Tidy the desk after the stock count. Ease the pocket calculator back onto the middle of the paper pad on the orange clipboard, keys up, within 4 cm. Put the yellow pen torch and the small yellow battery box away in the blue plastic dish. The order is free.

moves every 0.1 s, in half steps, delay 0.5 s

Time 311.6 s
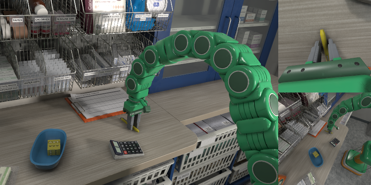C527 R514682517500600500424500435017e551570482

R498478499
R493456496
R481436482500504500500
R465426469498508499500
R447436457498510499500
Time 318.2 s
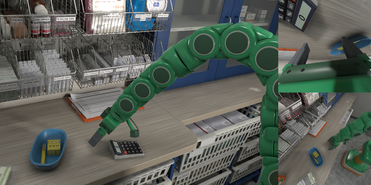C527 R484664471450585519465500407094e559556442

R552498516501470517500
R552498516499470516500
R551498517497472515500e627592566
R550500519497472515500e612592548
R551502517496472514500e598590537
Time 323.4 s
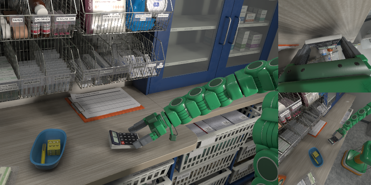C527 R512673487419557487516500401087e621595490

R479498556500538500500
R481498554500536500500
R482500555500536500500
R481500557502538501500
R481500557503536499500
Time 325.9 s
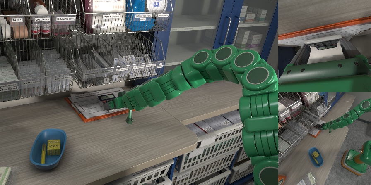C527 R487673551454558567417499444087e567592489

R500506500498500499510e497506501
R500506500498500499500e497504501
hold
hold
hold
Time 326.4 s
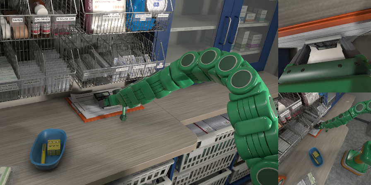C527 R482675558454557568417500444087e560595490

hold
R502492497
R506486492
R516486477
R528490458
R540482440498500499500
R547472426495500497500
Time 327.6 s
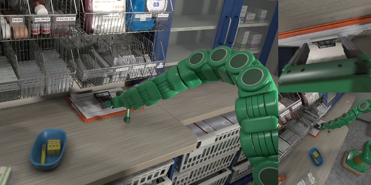C527 R490671547455558568417500444094e572589487

R522476467492500494500
R511486483
hold
hold
hold
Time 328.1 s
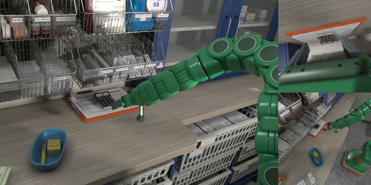C527 R502659529458566563417500445094e582571475

hold
hold
hold
hold
hold
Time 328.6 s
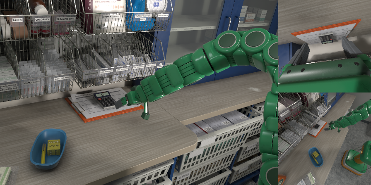C527 R504657526459568561417500445094e582568473

hold
hold
hold
hold
hold
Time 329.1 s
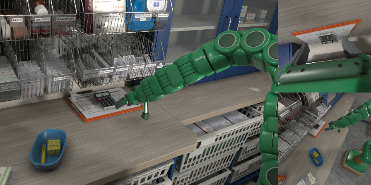C527 R504657525459568561417500445094e582568473

hold
hold
hold
hold
hold
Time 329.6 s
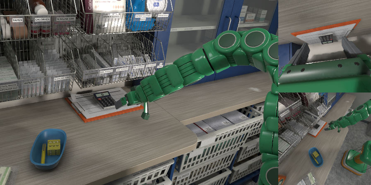C527 R504657525459568561417500445094e582568473

done
